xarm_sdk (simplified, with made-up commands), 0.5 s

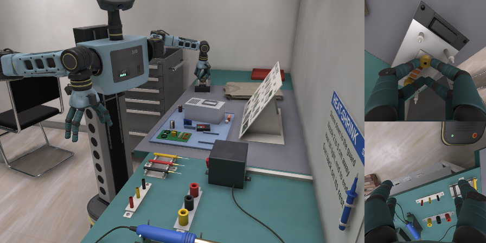R 379 -424 219, 0 0 -100, 0 100 0, 112, tips 19 -66 131, 19 66 131, -19 66 131, -19 -66 131. L 80 676 70, -12 6 -99, -47 -88 0, 14, tips 19 15 130, 19 -15 130, -19 -5 127, -19 5 127. Base. Camera 1098 -873 602, -55 72 -42, 80 60 -2
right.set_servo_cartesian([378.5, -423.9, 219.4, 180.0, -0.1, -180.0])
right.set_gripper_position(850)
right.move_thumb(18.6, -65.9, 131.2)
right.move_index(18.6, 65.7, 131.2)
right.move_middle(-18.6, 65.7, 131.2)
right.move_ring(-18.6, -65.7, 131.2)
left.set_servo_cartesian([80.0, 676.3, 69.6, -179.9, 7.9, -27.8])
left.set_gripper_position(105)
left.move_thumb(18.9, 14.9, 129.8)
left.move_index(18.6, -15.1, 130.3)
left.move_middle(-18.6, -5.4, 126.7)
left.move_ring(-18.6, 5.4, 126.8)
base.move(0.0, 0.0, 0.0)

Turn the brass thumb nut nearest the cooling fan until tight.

right.set_servo_cartesian([378.5, -424.1, 219.4, 179.9, -0.2, -180.0])
left.set_servo_cartesian([99.1, 686.7, 70.3, -180.0, 7.8, -99.5])
left.set_gripper_position(0)
left.move_thumb(18.1, 3.1, 124.9)
left.move_index(18.6, 5.0, 121.3)
left.move_middle(-18.6, 3.3, 122.1)
left.move_ring(-18.6, -4.5, 121.8)
